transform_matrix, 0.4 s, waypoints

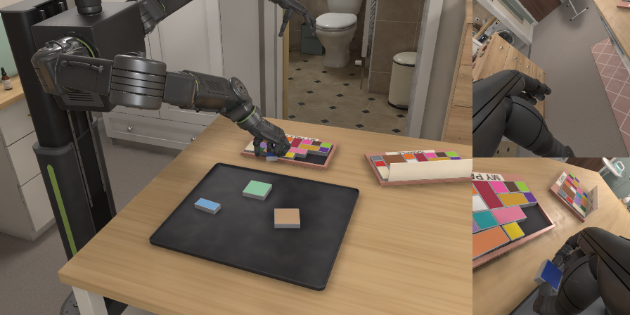R 532 -88 899, 0 0 -100, 98 17 0, 13, tips 14 21 90, 14 57 92, 5 37 54, -8 33 49, -18 34 44. L 539 359 1092, 0 1 -100, -98 -20 0, 81, tips 13 10 103, 18 -89 104, 3 -90 105, -11 -90 102, -24 -88 86. Base. Camera 704 -1089 1496, -22 83 -50, 97 23 -5
right matrix: -0.175 0.985 -0.002 0.532 0.985 0.175 -0.004 -0.088 -0.004 -0.002 -1.000 0.899; gripper: 0.013; thumb: 0.014 0.021 0.090; index: 0.014 0.057 0.092; middle: 0.005 0.037 0.054; ring: -0.008 0.033 0.049; little: -0.018 0.034 0.044
left matrix: 0.203 -0.979 -0.001 0.539 -0.979 -0.203 0.005 0.359 -0.006 0.000 -1.000 1.092; gripper: 0.081; thumb: 0.013 0.010 0.103; index: 0.018 -0.089 0.104; middle: 0.003 -0.090 0.105; ring: -0.011 -0.090 0.102; little: -0.024 -0.088 0.086
base: 0.000 0.000 0.000

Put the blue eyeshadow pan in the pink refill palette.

right matrix: 0.143 0.990 -0.001 0.592 0.990 -0.143 -0.007 -0.024 -0.007 0.000 -1.000 0.890; gripper: 0.000; thumb: 0.015 0.027 0.088; index: 0.015 0.050 0.089; middle: 0.005 0.038 0.052; ring: -0.008 0.034 0.048; little: -0.018 0.034 0.043
left matrix: 0.202 -0.979 -0.001 0.539 -0.979 -0.202 0.004 0.359 -0.005 0.000 -1.000 1.091
